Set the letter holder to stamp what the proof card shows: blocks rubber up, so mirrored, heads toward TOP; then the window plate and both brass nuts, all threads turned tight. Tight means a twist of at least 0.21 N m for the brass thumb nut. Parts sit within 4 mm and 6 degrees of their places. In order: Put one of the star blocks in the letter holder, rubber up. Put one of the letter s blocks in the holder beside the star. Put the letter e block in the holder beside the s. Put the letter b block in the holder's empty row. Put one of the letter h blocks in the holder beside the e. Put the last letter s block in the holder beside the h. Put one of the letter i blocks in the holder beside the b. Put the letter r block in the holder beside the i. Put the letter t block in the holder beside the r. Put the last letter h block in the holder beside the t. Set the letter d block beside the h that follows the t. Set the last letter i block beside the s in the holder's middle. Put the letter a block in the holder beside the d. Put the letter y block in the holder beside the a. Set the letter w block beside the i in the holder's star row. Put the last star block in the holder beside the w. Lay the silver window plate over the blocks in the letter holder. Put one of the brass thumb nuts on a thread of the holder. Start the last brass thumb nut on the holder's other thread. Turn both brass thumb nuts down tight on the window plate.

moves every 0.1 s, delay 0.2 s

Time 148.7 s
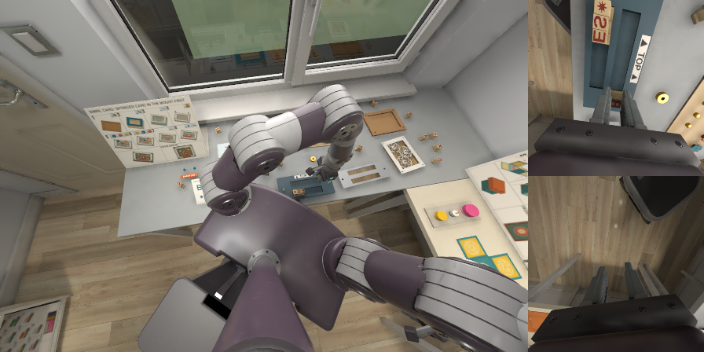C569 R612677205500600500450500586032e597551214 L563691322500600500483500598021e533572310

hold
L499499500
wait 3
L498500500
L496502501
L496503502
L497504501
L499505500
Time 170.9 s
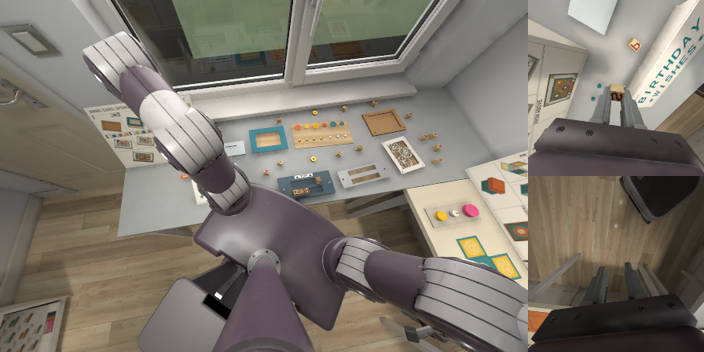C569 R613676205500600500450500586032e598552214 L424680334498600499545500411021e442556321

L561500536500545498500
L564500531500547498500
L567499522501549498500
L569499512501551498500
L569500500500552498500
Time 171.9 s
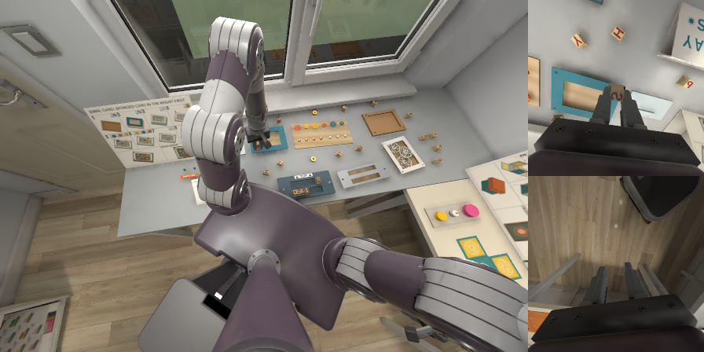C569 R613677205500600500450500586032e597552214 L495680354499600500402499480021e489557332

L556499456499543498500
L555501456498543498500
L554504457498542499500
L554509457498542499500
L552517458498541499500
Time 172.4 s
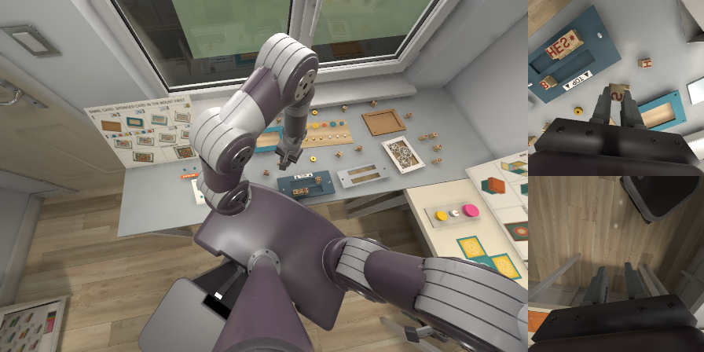C569 R612677205500600500450500586032e597552214 L526680333499600501418498557021e510557318

L548523461499538498500
L538521469499530498500
L526516478499521499500
L514509488499511499500
hold
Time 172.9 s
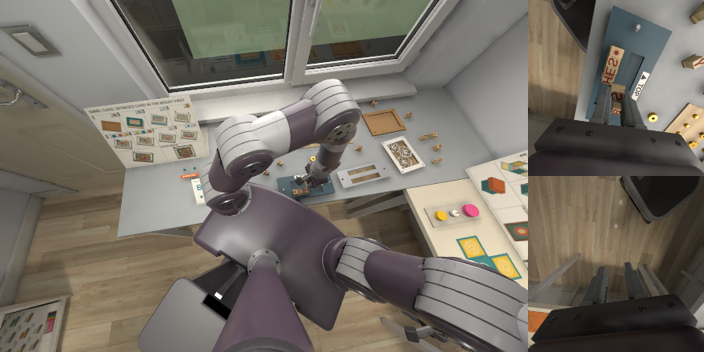C569 R612677205499600500450500586032e597551214 L552689313499600501473499596021e528567305

hold
hold
hold
hold
L499502500
L498504500
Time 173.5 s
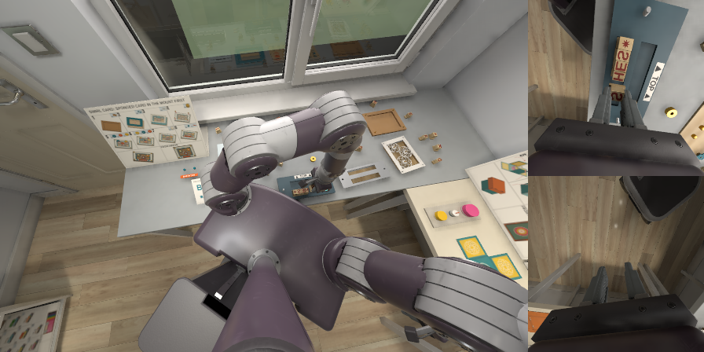C569 R612677205499600500450500586032e597551214 L556691310500600500482500598021e531569303

L498505500
L498505500
L498505500
L499505500
L499505500
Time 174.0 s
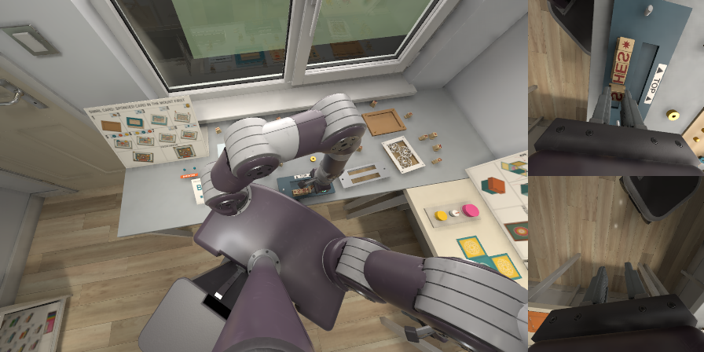C569 R612677205499600500450500586032e597551214 L555694310500600500482500598021e532571303

L499505500
L499505501
L499505501
L499505500
L498505500
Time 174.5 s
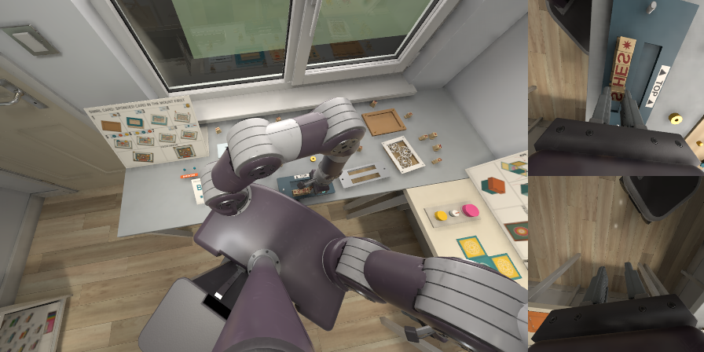C569 R612677205499600500450500586032e597551214 L555697310500600500482500598021e533574303

L498505500
L498505500
L499504500
L499502500500500500511
L499501500
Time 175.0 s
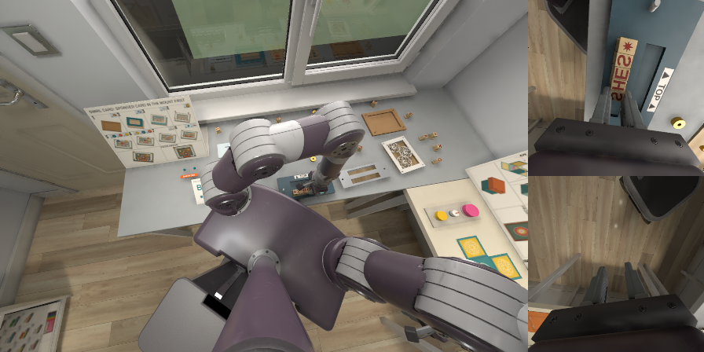C569 R612677205499600500450500586032e597551214 L555700310500600500482500598021e534576304

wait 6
L499499500
hold
hold
L499483500
L497466502
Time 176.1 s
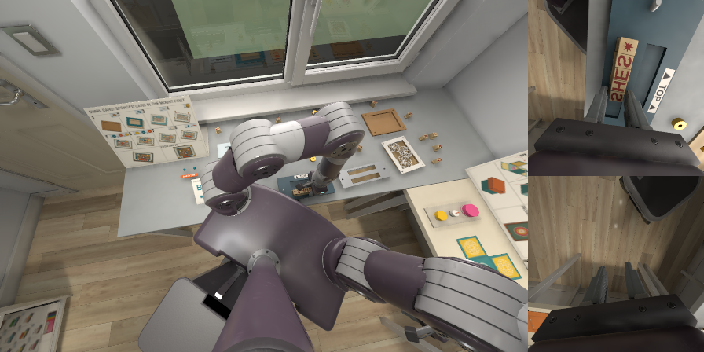C569 R612677205499600500450500586032e597551214 L555701310499600500482500598032e535577304

L487459509500495500500
L475462518500489500500
L461476529499482501500
L450491537499477502500
L445498541500475502500
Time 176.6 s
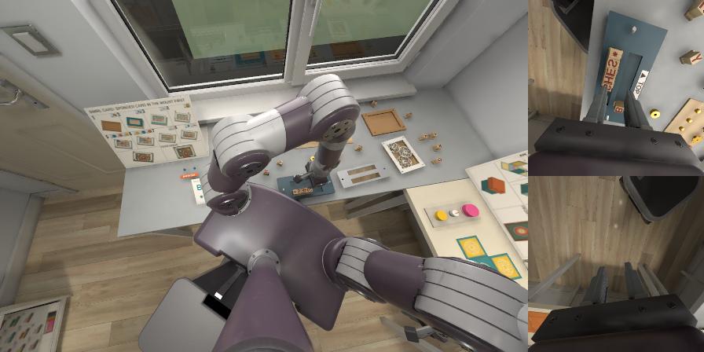C569 R612677205499600500450500586032e597552214 L548684315500600500472500596032e526563305

L444499541500474503500
L445500540500474503500
L445500541501474503500
L445500541501474503500
L444499541501474503500
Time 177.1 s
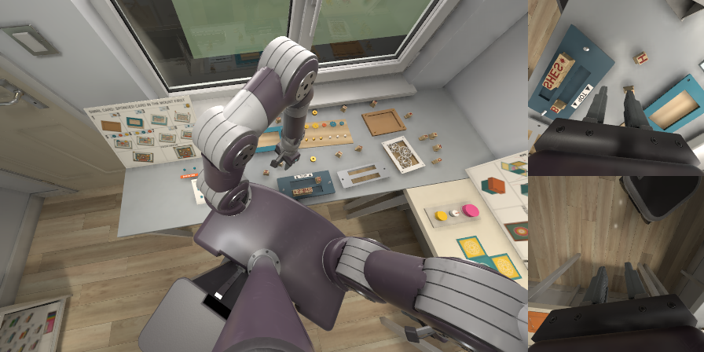C569 R612677205499600500450500586032e597552214 L519683336498600498432500573032e509559322

L445499541502475503500
L444499542502475503500
L444500542501474504500
L445500541501474504500
L445499542502474504500
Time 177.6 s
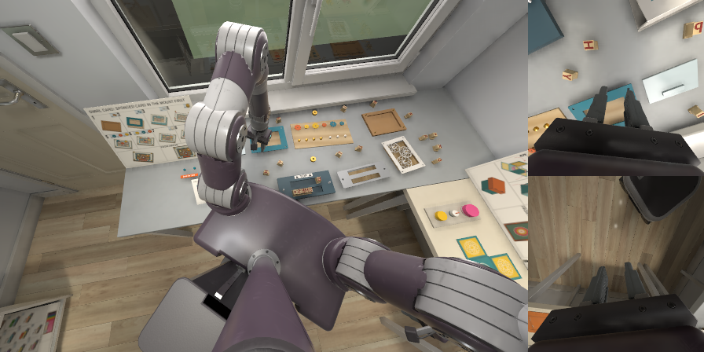C569 R613677205499600500450500586032e598552214 L490683358496600497406497534032e488560336

L445500541502475504500
L444503542502475504500
L445508541502475503500
L447516539502475503500
L451521536502477504500
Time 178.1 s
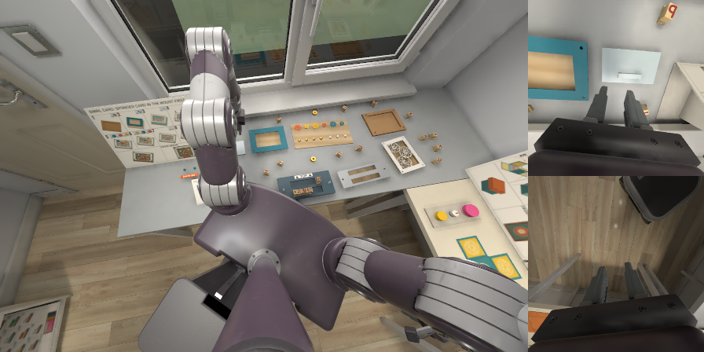C569 R613677205499600500450500586032e598552214 L461684380493600495401493488032e470567345

L461519529502482503500
L473513520502488503500
L485507510502493502500
hold
hold
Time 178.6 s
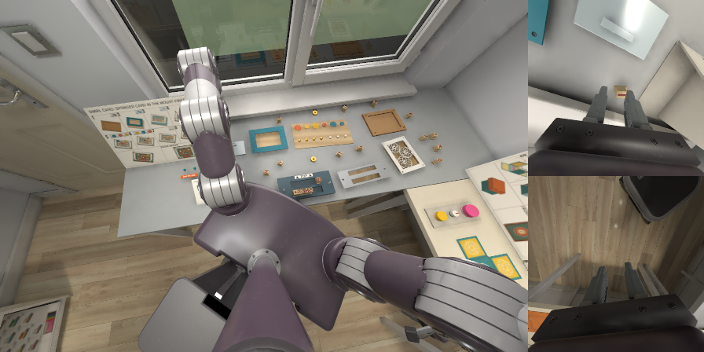C569 R613676204500600500450500586032e598552213 L441693394491599494411489457032e457582353

L500499500
L499500500
L492505499500498500500
L487509497500496500500
L490511497
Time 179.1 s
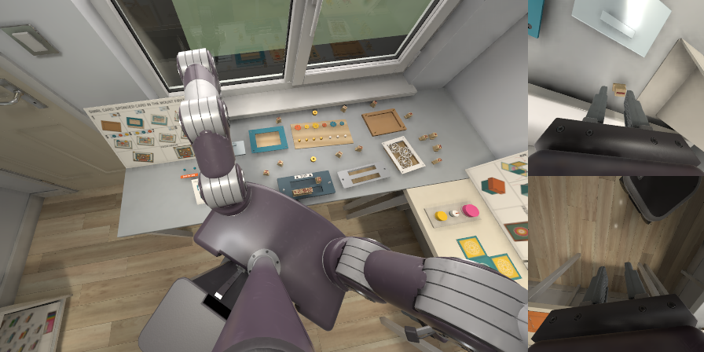C569 R613677205500600500450500586032e598552214 L440693395491599495411489456032e456583354

L496512498
L499514500
L500516500
L500512500
L500506500
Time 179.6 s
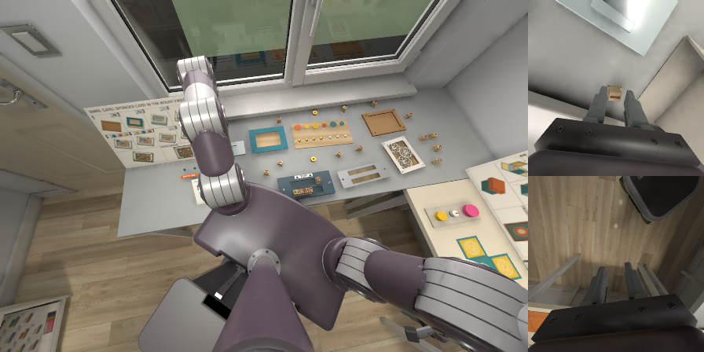C569 R613677205500600500450500586032e598552214 L436700394491599495413489453032e454589355

hold
L500500499500500500468
hold
hold
hold
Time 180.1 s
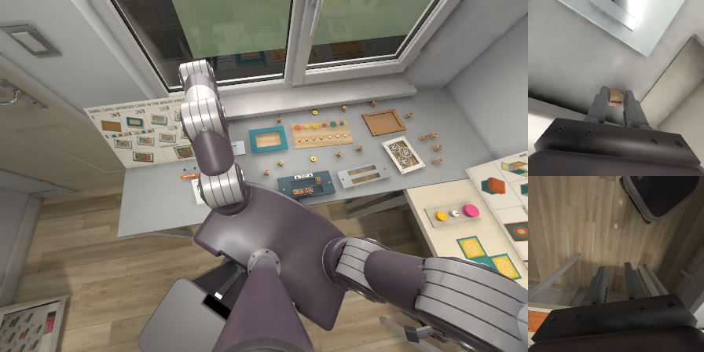C569 R613677205500600500450500586032e598552214 L436703394491599495413489452022e454592356

L500497499
L500483499
L502467499
L509455495500504500500
L519454488499508499500
L536468478498516498500
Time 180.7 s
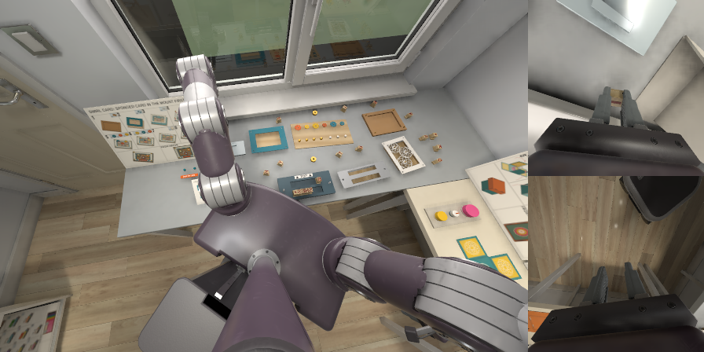C569 R613676204500600500450500586032e598552213 L437696394491599495413490453021e454586354

L550486469498522497500
L557496465498525497500
L559498464498526497500
L558499463498527497500
L558500463498527497500
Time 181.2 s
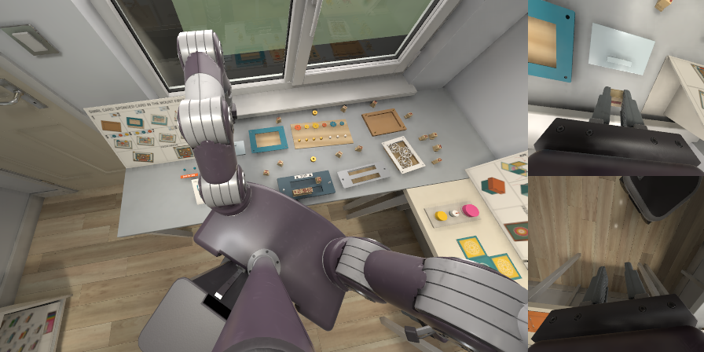C569 R613677205500600500450500586032e598552214 L457683382492600497402491482021e466568346

L558500464498526497500
L558499464498526497500
L559499463498527496500
L559500464498527496500
L558500464498526497500
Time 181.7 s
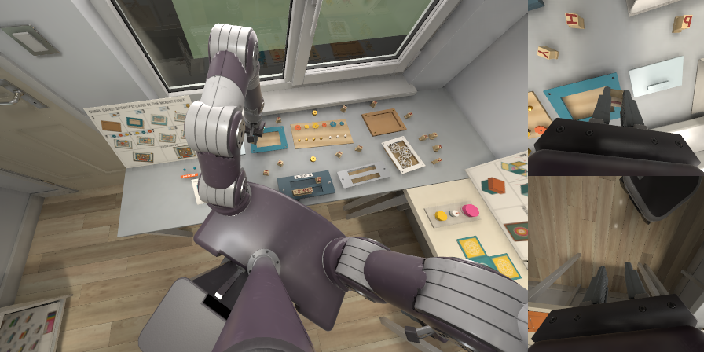C569 R613677205500600500450500586032e598552214 L485683365493600498403494525021e486562338

L557500464499526497500
L558500463499527497500
L558500464499527497500
L558503464499527497500
L557507464499526497500
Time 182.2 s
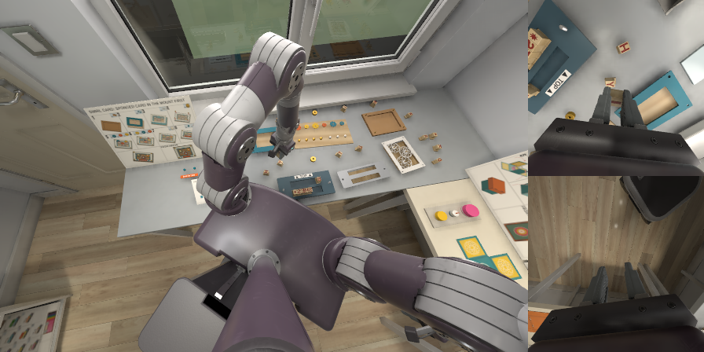C569 R612677205500600500450500586032e597552214 L520683344495600499430497572021e507561326

L557512465499525497500
L553516468499524497500
L542515474499519497500
L530511482499514498500
L515506491499508498500
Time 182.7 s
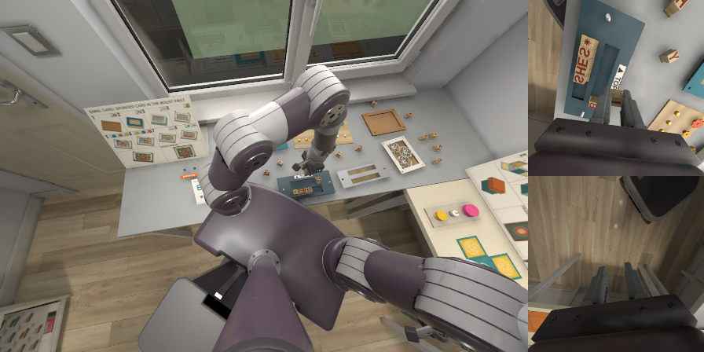C569 R612677205500600500450500586032e597552214 L550688326498600500470499595021e526567313

L505502497
L500499500500500499500
hold
hold
L500500499
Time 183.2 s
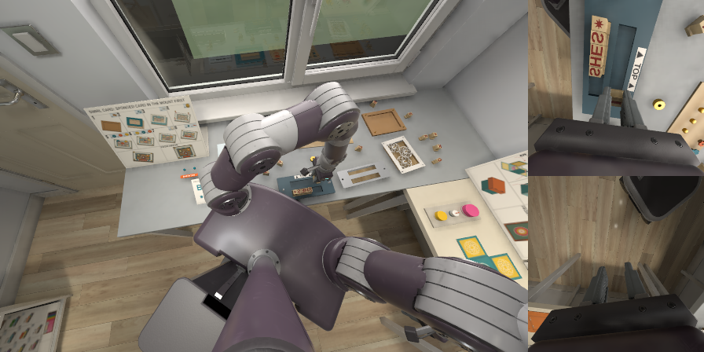C569 R612677205500600500450500586032e597551214 L558691321500600500483500599021e530571310

L500502500
L499504500
L499505500
L500505500
L499505500
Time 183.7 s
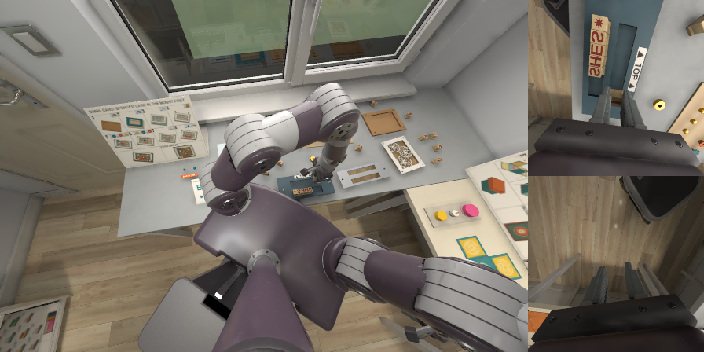C569 R612677205499600500450500586032e597551214 L558692321500600500483500599021e531572310

L499505500
L499505501
L500505501
L500506500
L499506500
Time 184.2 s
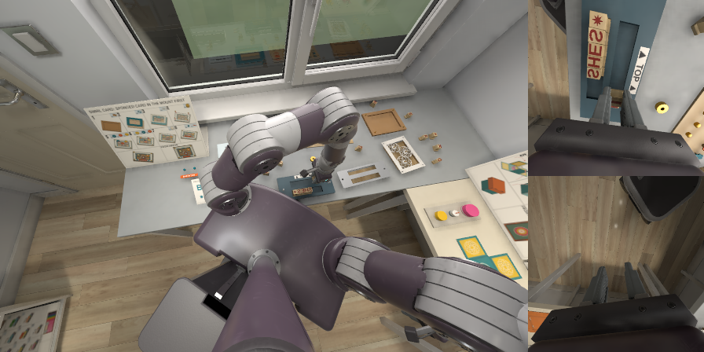C569 R612677205499600500450500586032e597551214 L558695321500600500483500599021e532575310

L499505500
L500504500
L500505500
L500504500
L500504500
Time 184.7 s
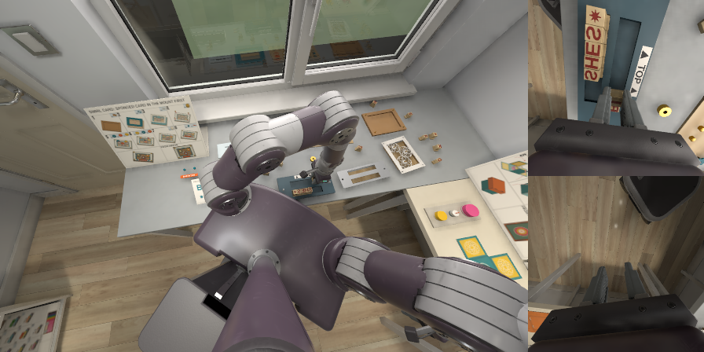C569 R612677205499600500450500586032e597551214 L559698322500600500483500599021e533577311

hold
hold
hold
L498500500500500500511
hold
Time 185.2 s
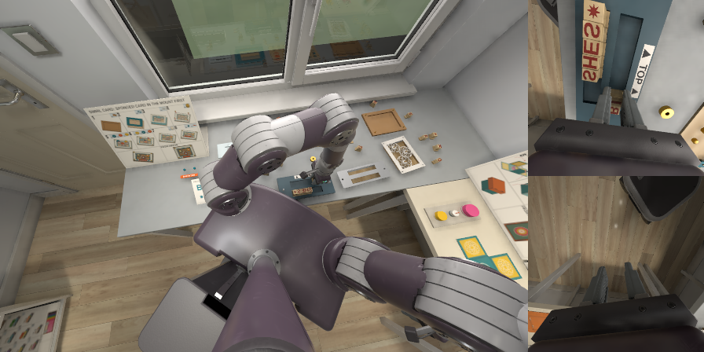C569 R612677205499600500450500586032e597552214 L559700322500600500483500599021e534579311

hold
hold
L499497500
L499485500
L499470501500499500500
L495461512500493500500
